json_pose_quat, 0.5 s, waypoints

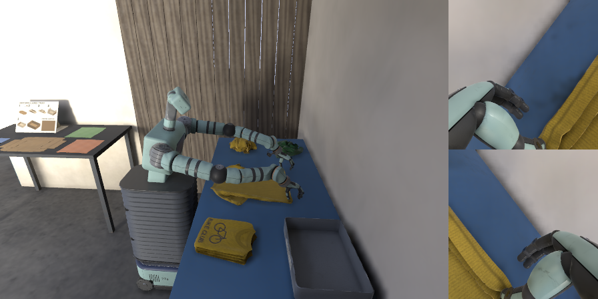R 783 -179 34, 10 2 -99, 98 19 10, 41, tips 13 12 105, 18 66 105, 4 65 105. L 781 140 34, 10 -1 -100, -98 19 -10, 40, tips 13 -13 104, 18 -66 105, 3 -66 105. Base. Camera 542 -1346 848, -10 90 -42, 99 10 -2
{"right": {"position": [0.783, -0.179, 0.034], "rotation": [0.033, 0.634, 0.771, 0.040], "gripper": 0.041, "thumb": [0.013, 0.012, 0.105], "index": [0.018, 0.066, 0.105], "middle": [0.004, 0.065, 0.105]}, "left": {"position": [0.781, 0.140, 0.034], "rotation": [0.033, -0.636, 0.770, -0.036], "gripper": 0.040, "thumb": [0.013, -0.013, 0.104], "index": [0.018, -0.066, 0.105], "middle": [0.003, -0.066, 0.105]}, "base": [0.000, 0.000, 0.000]}

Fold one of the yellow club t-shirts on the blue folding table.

{"right": {"position": [0.781, -0.179, 0.071], "rotation": [0.046, 0.634, 0.771, 0.052], "thumb": [0.013, 0.013, 0.105], "index": [0.017, 0.066, 0.105], "middle": [0.004, 0.066, 0.104]}, "left": {"position": [0.780, 0.140, 0.071], "rotation": [0.045, -0.636, 0.769, -0.052], "gripper": 0.041, "thumb": [0.013, -0.012, 0.104], "index": [0.018, -0.066, 0.106], "middle": [0.003, -0.065, 0.105]}}
